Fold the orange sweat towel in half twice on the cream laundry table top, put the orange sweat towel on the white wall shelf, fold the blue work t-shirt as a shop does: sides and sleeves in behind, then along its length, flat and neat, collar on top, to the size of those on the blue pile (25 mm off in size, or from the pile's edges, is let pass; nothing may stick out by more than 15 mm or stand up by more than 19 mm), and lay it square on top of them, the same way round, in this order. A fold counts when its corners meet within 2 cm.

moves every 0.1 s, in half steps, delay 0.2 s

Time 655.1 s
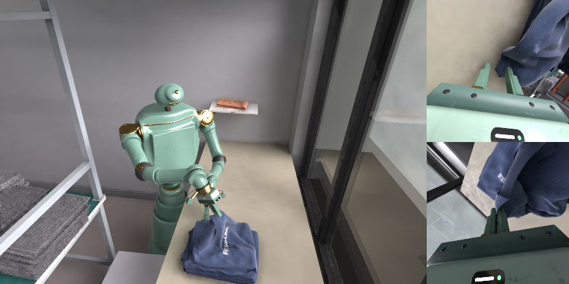C528 R510710461546586477436550559003e420678503 L493768515491579439488438422033e513734619

L499500492510500499500
L499502490512498498497
L498502488514498500500
L499502490518498497497
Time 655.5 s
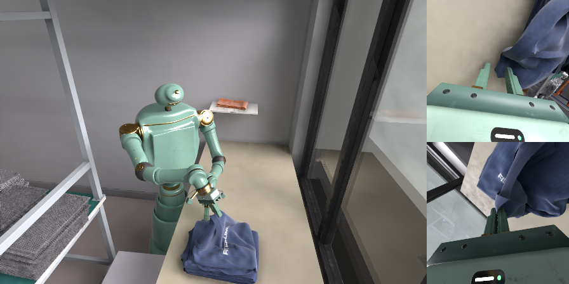C528 R510710461546586477436550559003e420678503 L493768513492583444488444418031e512733614

L499502492520498497500
L499502494520496497500
L500502498516496498500
L498502500512498498500
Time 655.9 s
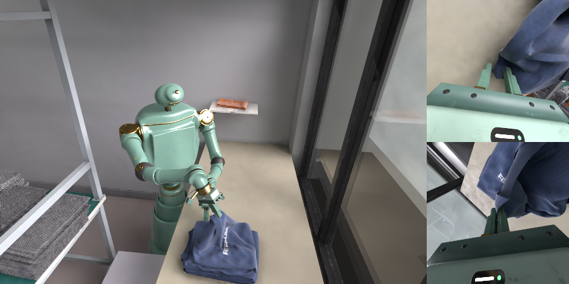C528 R510710461546586477436550559003e420678503 L492769511494590456489456411028e509731606

hold
hold
hold
L500500500
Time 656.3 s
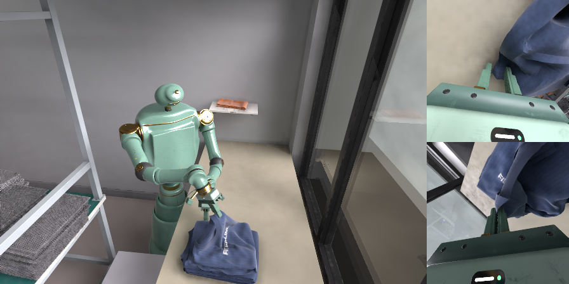C528 R510710461546586477436550559003e420678503 L492770511495592461489461409028e508730603

L500500500500500500472
hold
hold
hold
hold
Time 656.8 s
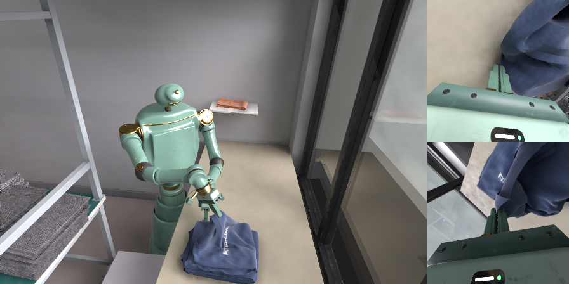C528 R510710461546586477436550559003e420678503 L492770511495592461489461409003e508730603

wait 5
L500500502
L502500502
hold
hold
hold
L498496502498500500500
L499490504494502501500
L501484506490502501500
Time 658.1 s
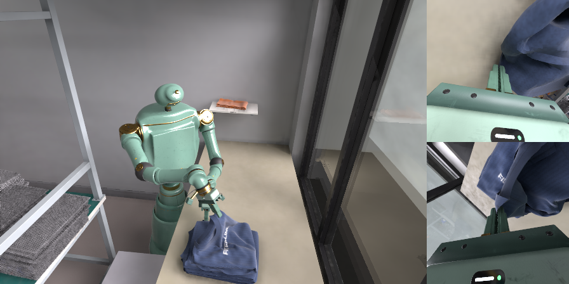C528 R510710461546586477436550559003e420678503 L493769512495592460489460409003e508730603

L501478506486502502500
L501474508484502502500
L499472508482502503500
L499470504480504503500
